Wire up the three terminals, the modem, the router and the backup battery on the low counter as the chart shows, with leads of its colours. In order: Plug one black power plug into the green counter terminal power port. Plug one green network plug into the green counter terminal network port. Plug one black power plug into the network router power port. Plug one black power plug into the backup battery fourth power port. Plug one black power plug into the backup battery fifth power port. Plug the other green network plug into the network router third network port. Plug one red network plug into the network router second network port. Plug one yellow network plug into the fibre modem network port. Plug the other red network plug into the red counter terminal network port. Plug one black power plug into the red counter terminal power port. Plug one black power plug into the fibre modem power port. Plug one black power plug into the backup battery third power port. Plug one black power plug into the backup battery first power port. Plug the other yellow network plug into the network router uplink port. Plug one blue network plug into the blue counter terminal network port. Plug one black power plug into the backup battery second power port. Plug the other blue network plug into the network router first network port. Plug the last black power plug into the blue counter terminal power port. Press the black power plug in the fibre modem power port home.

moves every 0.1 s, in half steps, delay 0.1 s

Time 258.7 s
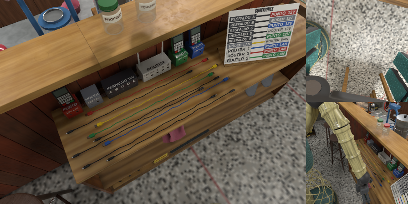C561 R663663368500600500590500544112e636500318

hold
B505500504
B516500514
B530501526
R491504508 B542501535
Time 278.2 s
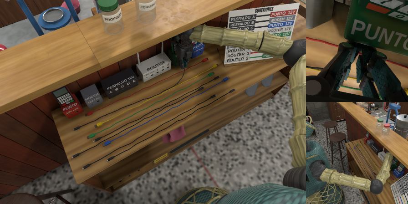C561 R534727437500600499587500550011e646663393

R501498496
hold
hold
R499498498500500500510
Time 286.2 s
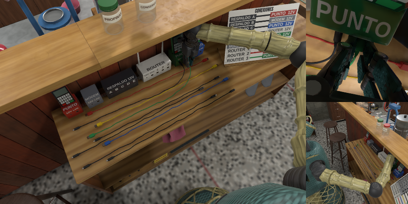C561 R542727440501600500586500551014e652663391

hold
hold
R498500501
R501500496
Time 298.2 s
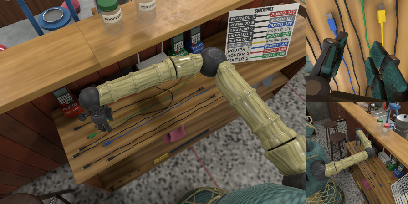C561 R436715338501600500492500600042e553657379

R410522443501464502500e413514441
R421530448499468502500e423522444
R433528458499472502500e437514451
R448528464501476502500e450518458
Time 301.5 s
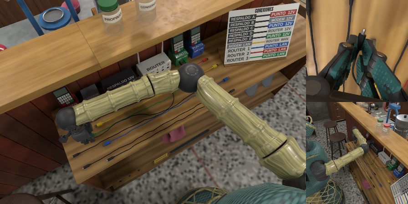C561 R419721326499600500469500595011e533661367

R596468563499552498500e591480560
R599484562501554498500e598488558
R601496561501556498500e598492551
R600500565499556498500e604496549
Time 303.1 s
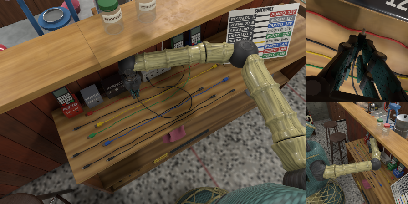C561 R467726389500600499586500550011e588662393

R499500504
hold
hold
R493500504
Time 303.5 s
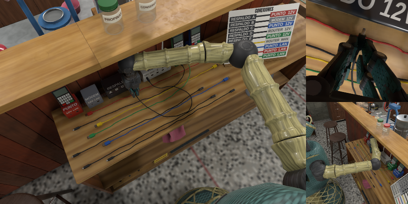C561 R467727390500600500586500550011e587662393

R485500508e482508497
R485500510
R488500513
R492498514
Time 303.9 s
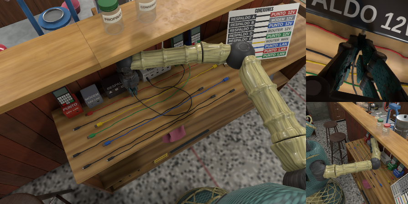C561 R464727392500600500586500551011e585663393

R492498514
R489502518
R489502518
hold
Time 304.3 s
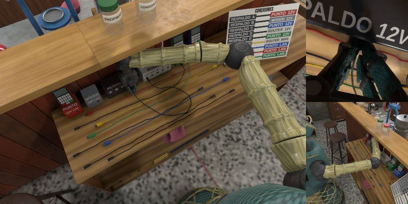C561 R463727395500600499586500550011e583662392

hold
hold
R498502501
R501502496
Re506508502
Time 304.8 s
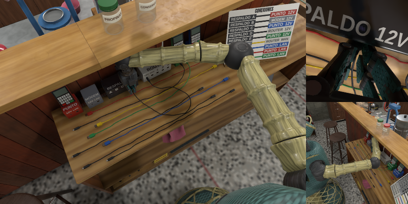C561 R463727395500600499586500550011e583662392

hold
hold
hold
R501502496498500499510
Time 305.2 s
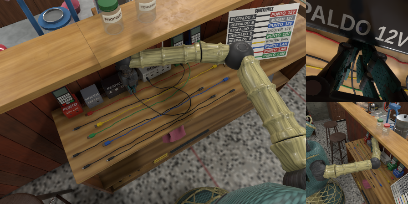C561 R463727395500600500586500550011e583663392

R499502498
R498500499
hold
hold
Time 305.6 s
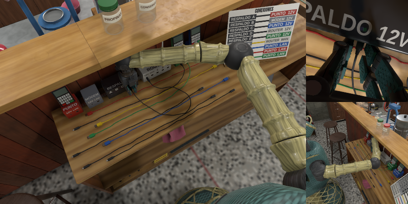C561 R463727395500600500586500550021e583663392

hold
R501490496
R503476490500498500500
R509470469500492500500
R514480437500484500500e516488503
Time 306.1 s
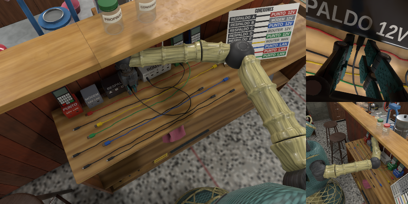C561 R463724393500600500586500552021e584661392

R514490410500474500521e506498502
R504488393500462500500e494494498
R488478384500452500500e475486493
R471472383501446498500e454486487
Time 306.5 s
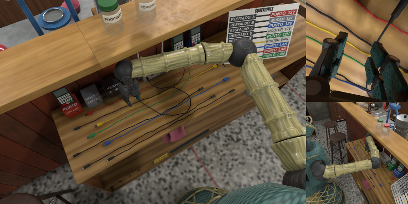C561 R465721373499600500571500570042e585659393

R455472391499442498500e433492480
R438478399498442499500e417490472
R421486413498442499500e406496464
R407492425500444500500e398506458
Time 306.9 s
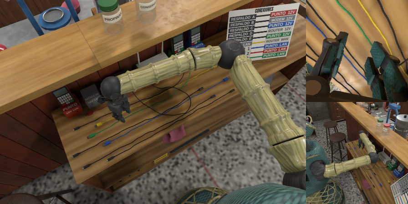C561 R454715350500600500535500594042e571656388

R394500442500446500500e396508451
R389512459500446500500e397512445
R386518483499446502500e401512440
R386526506499446502500e408518438
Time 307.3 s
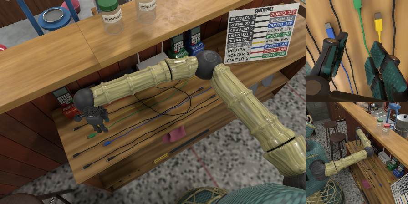C561 R431716338501600500493500600042e548658377

R393528523499450502500e415526440
R402526528501458502500e426522439
R417526526503468503500e436516442
R433522522501478502500e446520449
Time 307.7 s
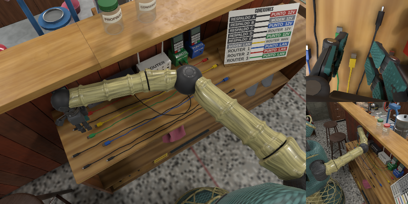C561 R408722342502600499459501591042e529662363

R448510520501486504500
R465510513503492503500
R481508509
R492502506501500502500
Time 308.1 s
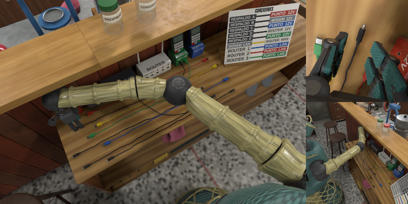C561 R398725345501600499450501586042e518665352

hold
hold
hold
hold
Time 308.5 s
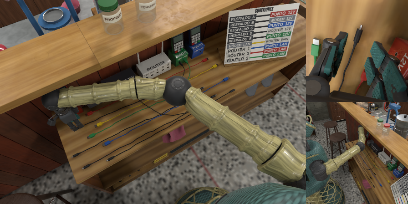C561 R398725345500600500450500586042e518665352

R499500502
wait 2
R500500500
hold
R500502500500500500478
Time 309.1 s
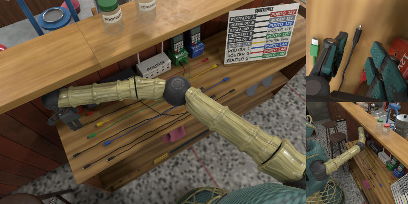C561 R397725346500600500450500586042e518665352

R502512499500502500500
R504522495
R504532495500504500500
R503536497
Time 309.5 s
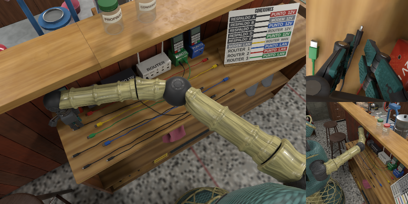C561 R398728345500600500451500587020e518666352

R502530499e501518504
R502520499
hold
hold
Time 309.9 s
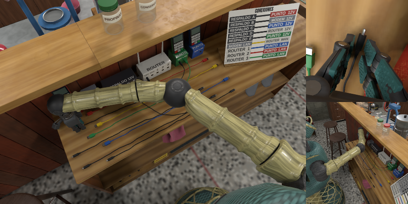C561 R398734345500600500452500588020e519670353

R500500500500500500480
hold
hold
hold
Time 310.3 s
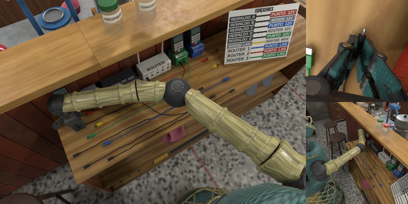C561 R398734345500600500452500588011e519670353

hold
hold
R502482499
R507464496500502500500
R526450489500506500500
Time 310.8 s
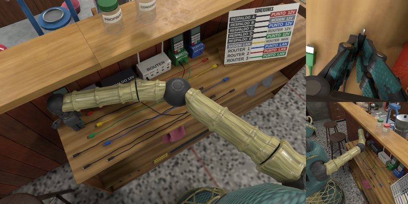C561 R399732345500600500452500588011e519669353

R549444481500514500500e543468544
R578448477500526500500e565474563
R599458475499538498500e582474570
R611466478499546498500e585470566
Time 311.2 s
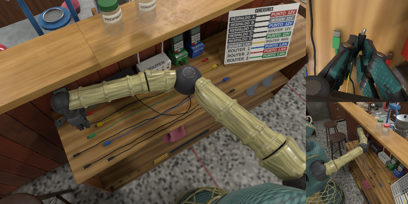C561 R412721341499600501466499594011e528662362

R613472485497550497500e587474561
R613478504497550497500e595484561
R614484523497552497500e598488558
R609494540499552498500e599488552
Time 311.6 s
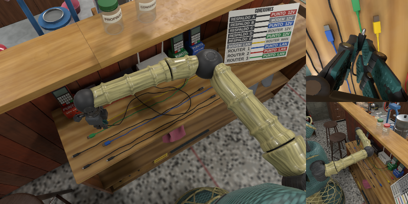C561 R436715340499600501502499600011e548656377

R605500554499550498500e601492546
R601500561499550498500e604498543
R597504566499550498500e603504538
R585512579499554498500e597502530
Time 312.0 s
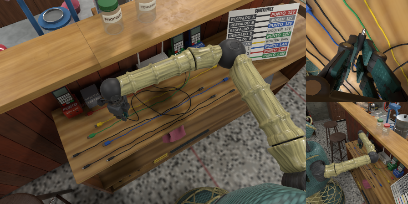C561 R459715352499600500540500592011e571654388

R571522592499556498500e587504523
R554528599501556498500e568516518
R539530601501554498500e550518513
R525530595500544500500e533516508
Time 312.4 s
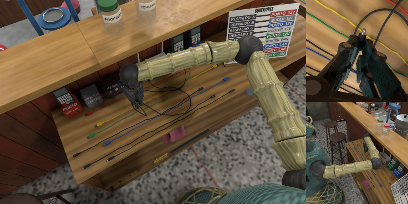C561 R473719372500600500574500568011e590656393

R513528585502530501500e522512504
R505524570502518501500e508512502
R498520556502510501500e502508501
R495514540e494510500
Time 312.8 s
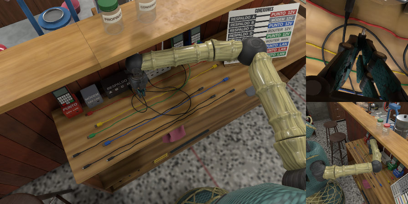C561 R475725390500600499586500551011e596660395

R495508526
R497504512
hold
hold
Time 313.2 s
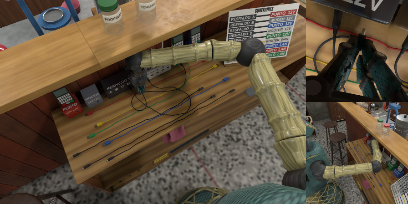C561 R475727395500600500587500550011e595661395

hold
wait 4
R493498504500498500500
R485498508
R485500510502498501500
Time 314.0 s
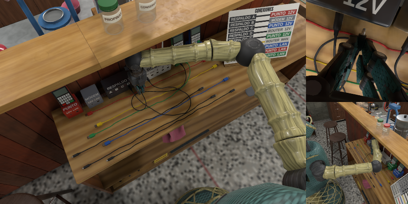C561 R473727395500600500586500551011e594661395

R488500513
R492498514
R492500514
R489500516
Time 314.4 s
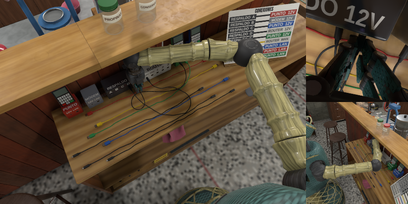C561 R471727398500600500586500551011e592660394

R489500516
R492500514
hold
hold
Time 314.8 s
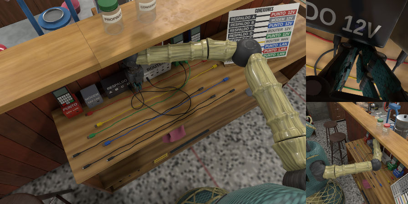C561 R470727399500600500586500551011e590660394

R499500502e504506501
R501500496
R502500494
hold
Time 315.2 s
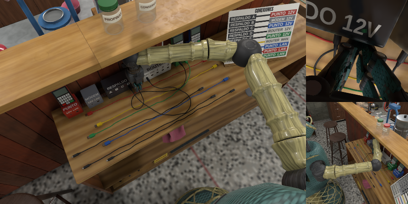C561 R470727399499600501586500551011e591661394

hold
R501498496498500499510
hold
hold
R500500500
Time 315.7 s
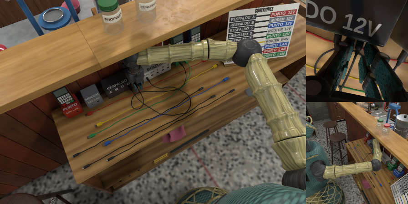C561 R470727399499600500586500551021e591661394

hold
hold
R499490496
R503474490500498500500
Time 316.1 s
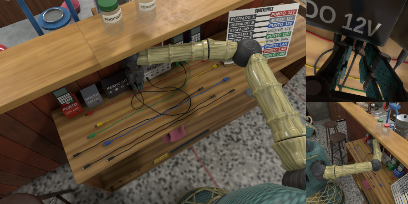C561 R471727399499600500586500551021e591661394

R509470469500492500500e510484501
R516480438501484498500e514492502
R514488410501474498521e510494501
R504486393498462499500e494492498
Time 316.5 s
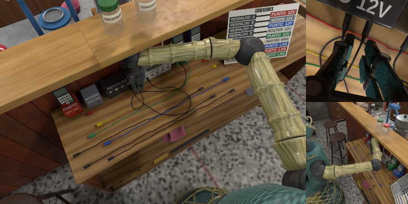C561 R473722392500600501582500557021e593658394

R488480384498450499500e474492495
R471472385498442499500e457484490
R455472391498438499500e436484483
R437476401498436499500e417490478
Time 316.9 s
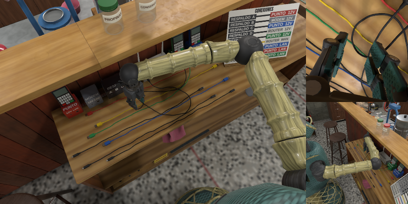C561 R471718368500600501557500582042e589656393

R419486412498438499500e400498471
R405496426500442500500e394508465
R397506439500444500500e391512458
R392514450500444500500e393514452
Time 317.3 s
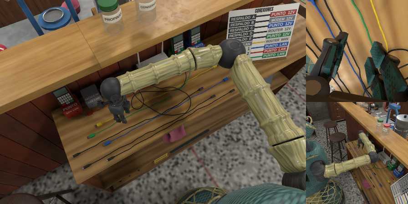C561 R454715348500600500514500599042e568655387

R395522459499446502500e400516450
R405530470499452502500e412520451
R419530478499460502500e429522457
R434526485501468502500e442518462
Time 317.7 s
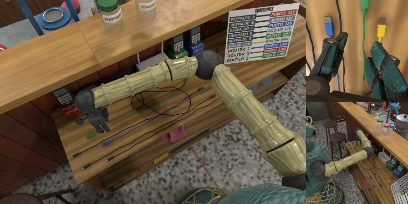C561 R432719339501600500474501596042e546659375

R451520490501476502500e460514472
R467514492501484502500e476514483
R480508496501490502500e484506489
Re495498496
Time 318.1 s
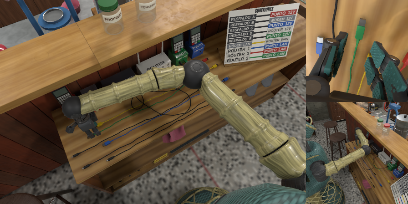C561 R420724336501600500455501589042e536662368

hold
hold
R500500500
hold
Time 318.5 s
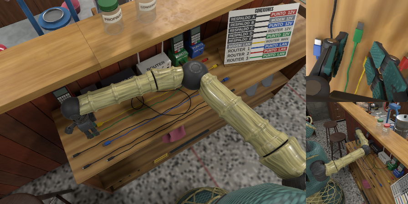C561 R419724336500600500453500588042e535662368

R500502500500500500481
R501512498500498500500
R501526496500496500500
R501536496500494500500
R501536496500494500500
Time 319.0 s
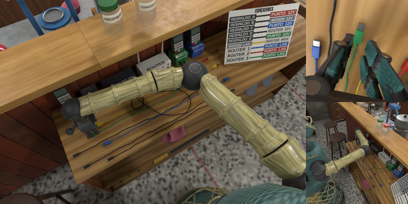C561 R419727335500600500452500588023e535663368

R503530497
R502522499
R500510500e503520503
Re503514503
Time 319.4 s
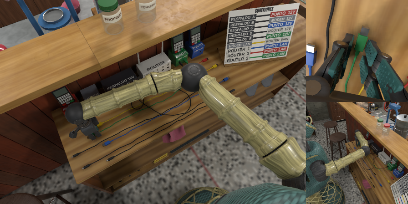C561 R420734335500600500450500586023e535666368

R500500500
hold
R500500500500500500477
R500500500
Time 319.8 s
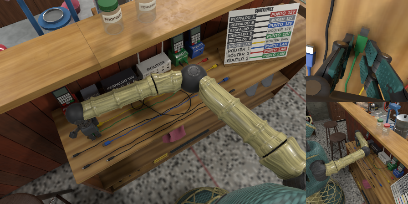C561 R419734335500600500450500586023e535668368

hold
hold
hold
hold
R502482501
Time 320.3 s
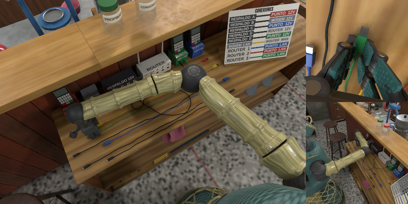C561 R419734335500600500450500586014e535668368

R508462502500502500500
R533450510500510500500
R560446517500518500500e557474540
R584444527498524499500e579472550
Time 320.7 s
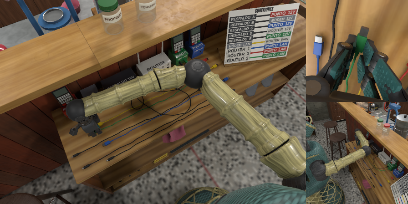C561 R424726336500600501454499589014e538663370

R599448533498528499500e591470553
R607458540499532498500e603478555
R609468548499536498500e602478549
R607484554499540498500e609490546
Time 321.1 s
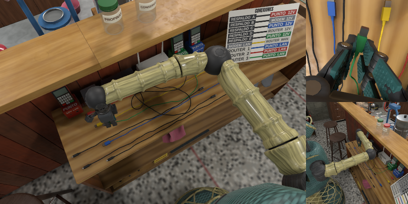C561 R446716344499600501475499597014e557657382

R606494558499540498500e609494540
R607498560499540498500e613492535
R607502560499540498500e616498530
R607498562499540498500e614502525
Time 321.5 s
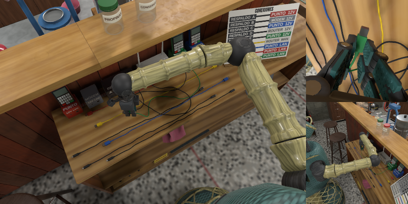C561 R469715357499600500505500600014e582655391

R607500562501542498500e615502519
R607502562501542498500e617502513
R607502560499540498500e617502507
R605502562499540498500e612502501
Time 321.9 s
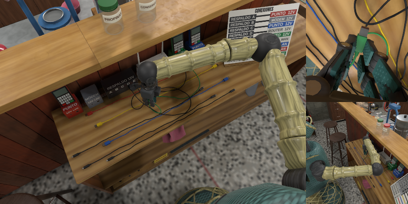C561 R492715370500600500536500593014e607655396

R602502565501542498500e609504496
R593510575501544498500e602508492
R579518586500544500500e586510490
R561526599500546500500e563516491
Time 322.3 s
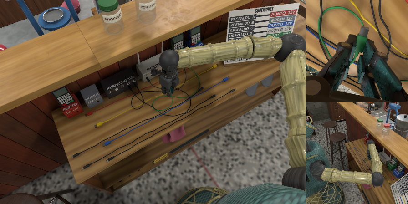C561 R514716386500600500564500577014e632656395

R545530605501544498500e537512494
R530532598501536498500e520516497
R516528588502526499500
R505524574504516499500
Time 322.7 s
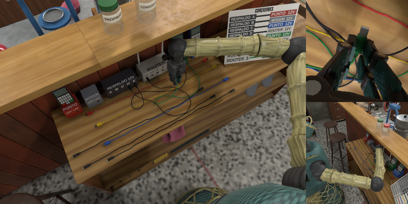C561 R522723408500600499584501555014e642660394

R497520560
R494516542502502501500
R494510527e489512503
R494504513e493512502
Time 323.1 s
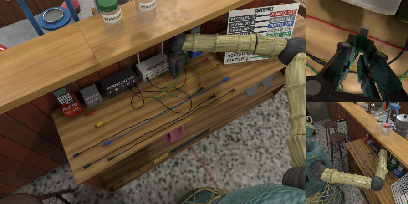C561 R522727420500600499587500550014e640661394

Re496502501
hold
hold
R500498500
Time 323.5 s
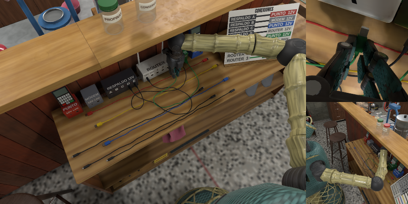C561 R522727421500600500587500550014e639662394

hold
R496500501
R486498506
R482498511499500502500
R485500514
